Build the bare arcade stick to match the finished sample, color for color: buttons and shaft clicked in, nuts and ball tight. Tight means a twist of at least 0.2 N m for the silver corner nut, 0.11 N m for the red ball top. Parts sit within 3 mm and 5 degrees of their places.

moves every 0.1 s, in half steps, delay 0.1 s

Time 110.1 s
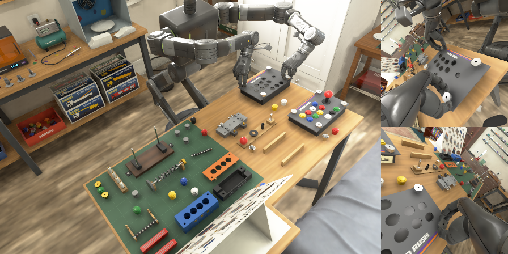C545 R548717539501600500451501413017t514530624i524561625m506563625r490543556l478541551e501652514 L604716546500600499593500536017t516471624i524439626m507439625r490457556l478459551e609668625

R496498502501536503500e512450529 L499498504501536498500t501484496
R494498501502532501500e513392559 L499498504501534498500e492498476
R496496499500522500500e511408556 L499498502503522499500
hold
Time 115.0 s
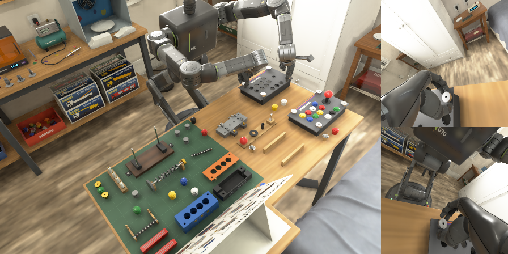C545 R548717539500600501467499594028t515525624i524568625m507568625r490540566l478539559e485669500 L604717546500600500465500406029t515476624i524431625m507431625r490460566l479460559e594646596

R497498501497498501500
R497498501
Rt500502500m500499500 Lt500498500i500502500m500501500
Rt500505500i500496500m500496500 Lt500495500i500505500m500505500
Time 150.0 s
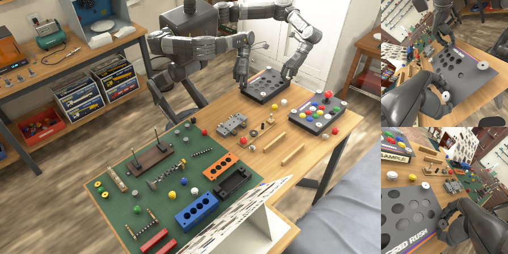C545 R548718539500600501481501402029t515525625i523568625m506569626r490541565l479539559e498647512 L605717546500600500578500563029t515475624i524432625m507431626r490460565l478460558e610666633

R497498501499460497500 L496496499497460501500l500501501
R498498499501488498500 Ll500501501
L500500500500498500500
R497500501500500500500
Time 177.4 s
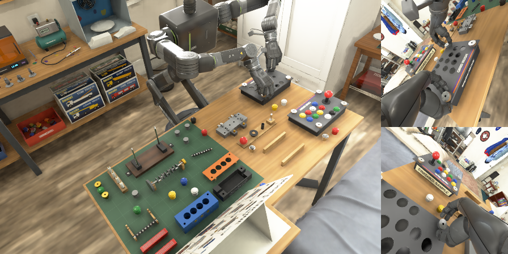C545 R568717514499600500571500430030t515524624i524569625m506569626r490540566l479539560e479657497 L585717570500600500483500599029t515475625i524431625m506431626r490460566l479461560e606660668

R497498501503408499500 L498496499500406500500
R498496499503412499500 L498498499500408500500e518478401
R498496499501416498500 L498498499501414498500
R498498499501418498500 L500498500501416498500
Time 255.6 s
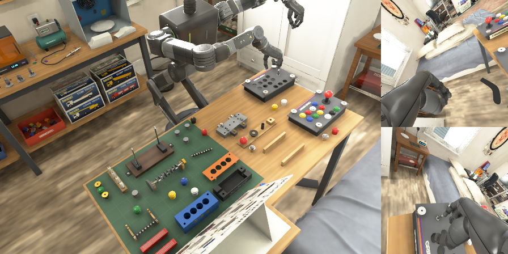C545 R587709558503600499600497491028t515517625i515577626m506543574r490540566l478539559e499658510 L625685617500600500416500554000t512455621i524453625m507446626r490458561l478460555e587674698

R493530500
R494530498i500499500
hold
Lt500502500
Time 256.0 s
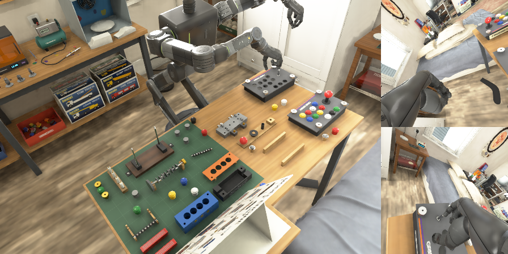C545 R587709558506600499599494491029t515517625i514577625m506543574r490540566l478539559e498659510 L624685618500600500416500554000t512455621i524452625m507446626r490458561l478460555e587674698

R495526497502500508500
Ri501498501
hold
R494518498t500506500i501495501
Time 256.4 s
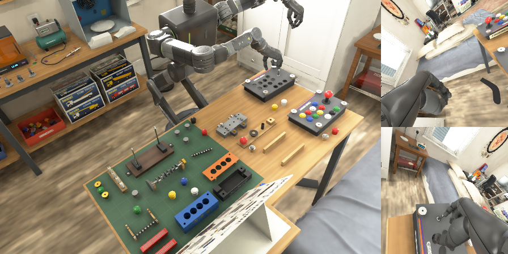C545 R587709558507600499599493491028t515517625i514577625m506543574r490540566l478539559e498660510 L625685618500600500416500554000t512456621i524453625m507446626r490458561l478460555e587674698

R494504498i501490501
R493492493t500506499i501495500
R491482482t500505499i501492499
R486472459t500502499i500496499
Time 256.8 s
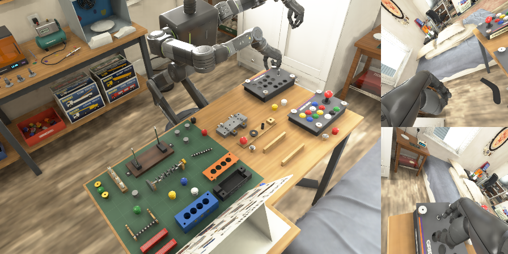C545 R586709557503600500600497491019t515523624i515571626m506543574r490540566l478539559e498659510 L625685618500600500416500554000t512456621i524453625m507446626r490458561l478460555e587674698

R475478433t500505499i500492499m500500499r500500499l501500499e462488470
R470490412t500502500i500498500m500500501r500501500l501500500e447494460
R466496400t500503500i500497500m499500500 Lt501501501
R467500396501500503500t500499501i500502501m500500501r500500501
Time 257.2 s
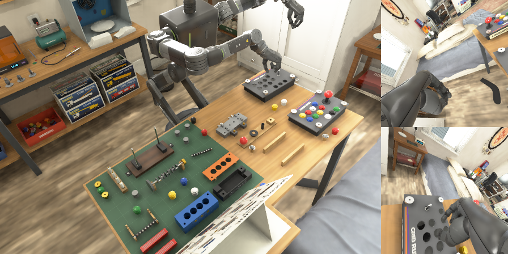C545 R582705543503600499600497491012t515527624i515566625m506543574r490540566l479539559e490657504 L625685617500600500416500554000t512456621i524453625m507446626r490458561l478460555e587674698

R467502396t500501500i500497500r500499500
R467502396t500499500i500501500
R465504394t500499500e444508472
R464506396
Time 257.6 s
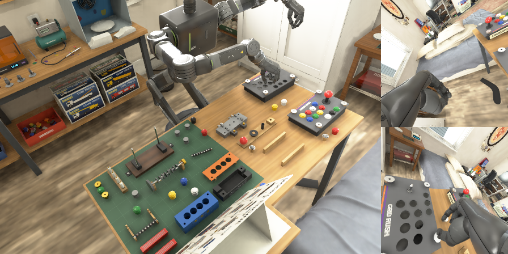C545 R575706521502600500600498491012t515527624i516566625m506543574r490540566l479539559e478660496 L625685617500600500416500554000t512456621i524453625m507446626r490458561l478460555e587674698

R465506394r500501500
R465508394
R467508396499500502500
R467510396
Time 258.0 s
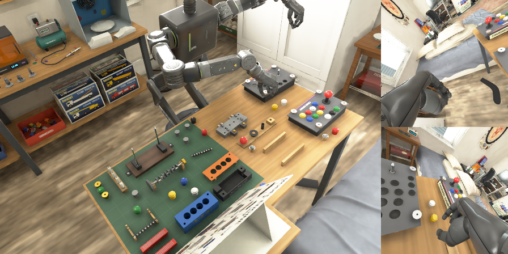C545 R569708500501600500600499491014t515526624i516567625m506543575r490540566l479539559e467663491 L625685617500600500416500554000t512456621i524453625m507446626r490458561l478460555e587674698

R467512396e471512493
R468514401e477510494
R470514412
R475514430
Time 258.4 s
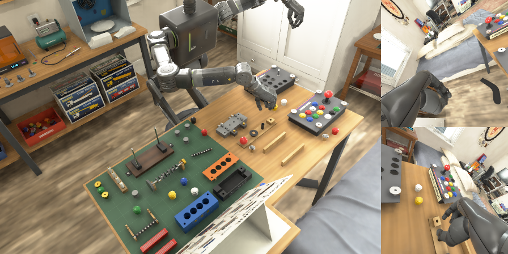C545 R562711479501600500600499491014t515526624i516567625m506543575r490540566l479539559e461665490 L625685617500600500416500554000t512456621i524453625m507446626r490458561l478460555e587674698

R483512450501500503500
R490508469
hold
R497498498
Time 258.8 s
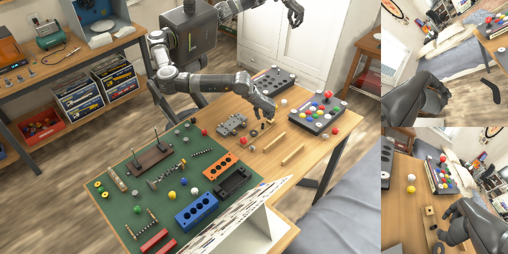C545 R560713470499600500600501491014t515526624i516567625m506543575r490540566l479539559e460668490 L625685617500600500416500554000t512456621i524453625m507446626r490458561l478460555e587674698

hold
hold
R496508502499502497500
R496520502
R496532502
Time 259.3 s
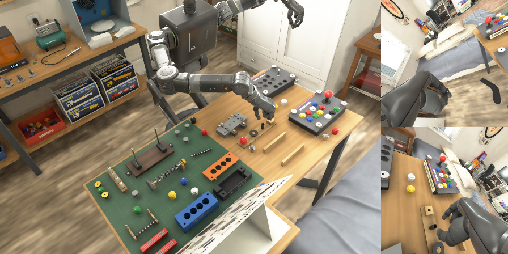C545 R559714470500600500600500490014t515526624i516567625m506543575r490540566l479539559e460668489 L625685617500600500416500554000t512456621i524453625m507446626r490458561l478460555e587674698

R496536502
R496536502
R497528501
R497518501
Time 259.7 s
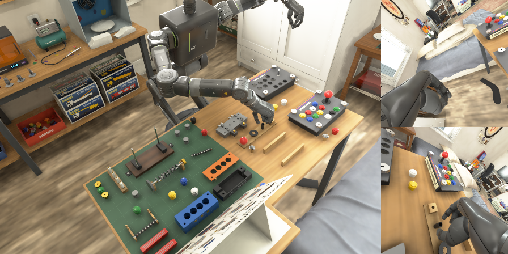C545 R559721470500600500599500490014t515526624i516567625m506543575r490540566l479539559e459672489 L625685617500600500416500554000t512456621i524453625m507446626r490458561l478460555e587674698

R498508499
hold
hold
R497498501
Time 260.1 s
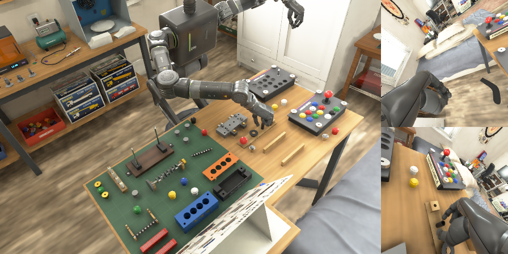C545 R559724470500600500599500490014t515526624i516567625m506543575r490540566l479539559e459674490 L625685617500600500416500554000t512456621i524453625m507446626r490458561l478460555e587674698

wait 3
Rt500502500i500498500
Rt500504500i500496500
hold
Rt500504500i500496500
Rt500503500i500496500
Rt500503500i500496500
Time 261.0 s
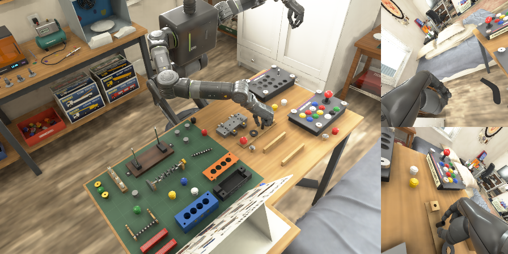C545 R559724470500600500599500490007t515531624i516562625m506543575r490540566l479539559e459674490 L625685617500600500416500554000t512456621i524453625m507446626r490458561l478460555e587674698

Rt499503500i500495500
Rt499503500i500495500
Rt500499500i500499500
Rt501504499i501495498m500500499r500500499
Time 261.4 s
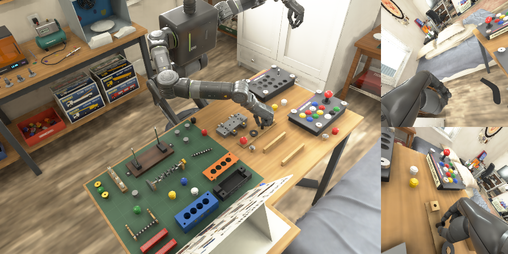C545 R559724470500600500599499490003t515533624i516559626m506543575r490540566l479539559e459674490 L625685617500600500416500554000t512456621i524453625m507446626r490458561l478460555e587674698

Rt501508498i501491497m500500497r500500497l500500498
Rt501512497i502489496
R497496501m500500497r500500497l501500497
R497490501i502489496m500500497r500500497
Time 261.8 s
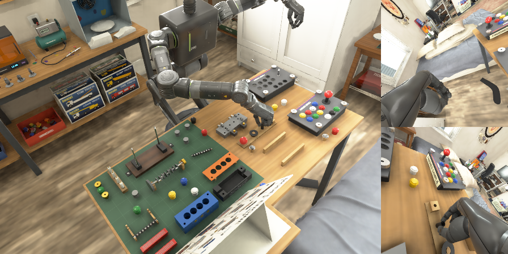C545 R559724470500600500599500490001t515534624i516558625m507543572r490540563l479540558e459674490 L625685617500600500416500554000t512456621i524453625m507446626r490458561l478460555e587674698

R497482501m500500497r500500497l501500498
R497478501t501511496m500500497r500500497l500500498
R497478501m500500497r500500497l500500498e500484500
R497478501
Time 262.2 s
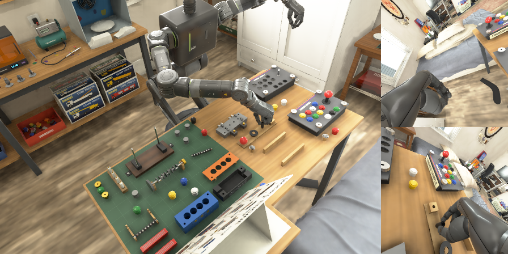C545 R559721470501600500599499490001t515534624i516557625m507544568r490540560l479540555e459673489 L625685617500600500416500554000t512456621i524453625m507446626r490458561l478460555e587674698

R499478502t501511497m500500497r500501498l500501498
R502478508500498500500
R505474521500496500500m500500497r500501498l500501498
R514470543500494500500
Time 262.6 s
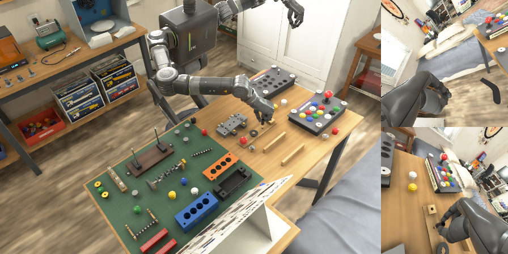C545 R560717471500600500600500491001t515534624i516557625m507544565r490541558l479541552e459670489 L625685617500600500416500554000t512456621i524453625m507446626r490458561l478460555e587674698

R525468567500494500500
R532468582500494500500m500501499r499501499l500501499
R534468586500492500500e529476507
R535470588500492500500e532476510
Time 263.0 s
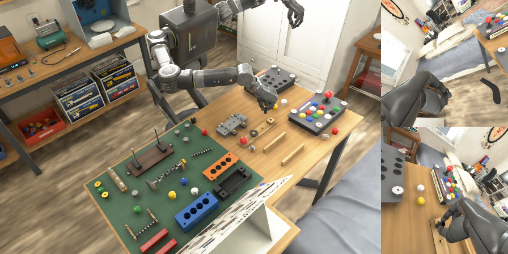C545 R565711485500600500600500495002t515534624i516557625m507544563r490542556l478542551e462667490 L625685617500600500416500554000t512456621i524453625m507446626r490458561l478460555e587674698

R533474590500494500500e535478512
R533476590501494498500e539482514
R535476588501494498500
R533478590500492500500
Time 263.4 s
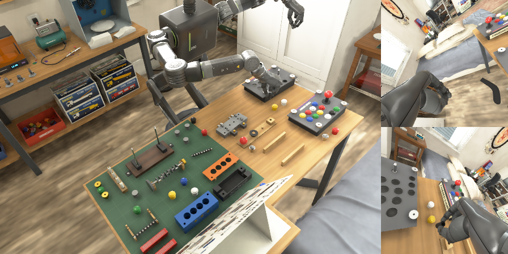C545 R573706503501600500600499500002t515534624i516557625m507545563r490542556l478542551e469662492 L625685617500600500416500554000t512456621i524453625m507446626r490458561l478460555e587674698

R535480591500492500500
R533480590500492500500
R535480591501494498500e553480529
R535484591501494498500
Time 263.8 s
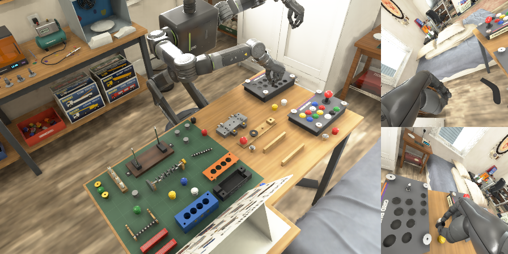C545 R580702522500600500600500505002t515534624i516557625m507545563r490542556l478542551e479660497 L625685617500600500416500554000t512456621i524453625m507446626r490458561l478460555e587674698

R534486593500494500500
R534490593500492500500
R534492593500492500500
R533498587500494500500t502511497r500501500e554492546
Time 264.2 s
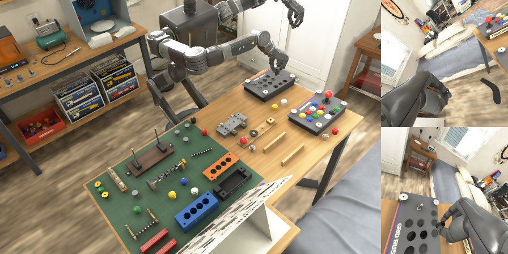C545 R588700541500600500599500510002t515534624i516557625m507545563r490542556l478542551e490657504 L625685617500600500416500554000t512456621i524453625m507446626r490458561l478460555e587674698

R530502578501494498500e548494544
R522508561501494498500
R513510542501494498500
R505508521
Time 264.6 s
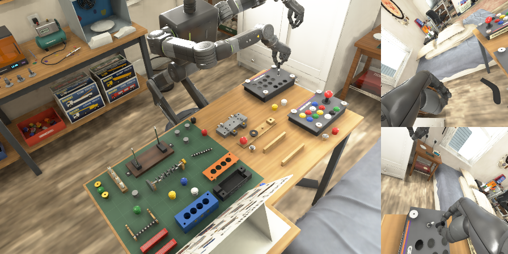C545 R594701555500600500599500514002t516534624i516557625m507545563r490543556l478542551e500656512 L625685618500600500416500554000t512456621i524453625m507446626r490458561l478460555e587674698

R501502506498498499500
hold
hold
R499502502501498503500
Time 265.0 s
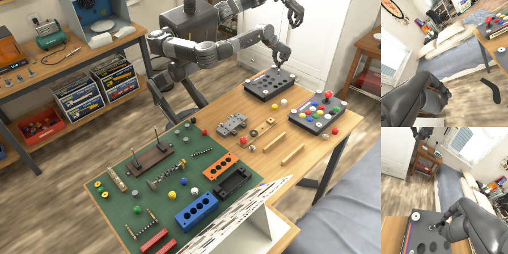C545 R595702557501600500599499516002t516534624i516557625m507545563r490543556l478542551e502657514 L625685617500600500416500554000t512456621i524453625m507446626r490458561l478460555e587674698

R502506501499498504500
R502510501
R498510499
R496512499
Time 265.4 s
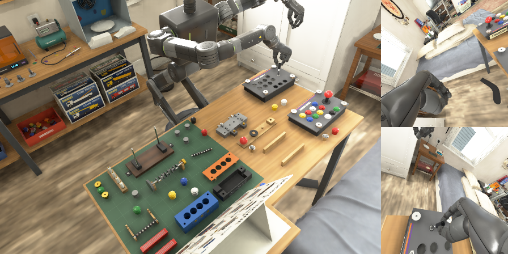C545 R595704557498600499599502517002t516534624i516557625m507545563r490543556l478542551e503657515 L625685617500600500416500554000t512456621i524453625m507446626r490458561l478460555e587674698

R496512499
R497512501
R497514501
R497520501
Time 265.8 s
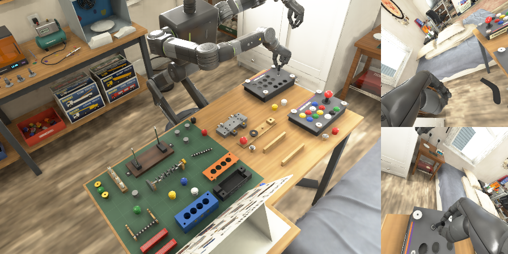C545 R595707557499600499599501517002t516534624i516557625m507545563r490543556l478542551e503659514 L625685617500600500416500554000t512456621i524453625m507446626r490458561l478460555e587674698

R497524501
R497522501
R497516501
R497508501
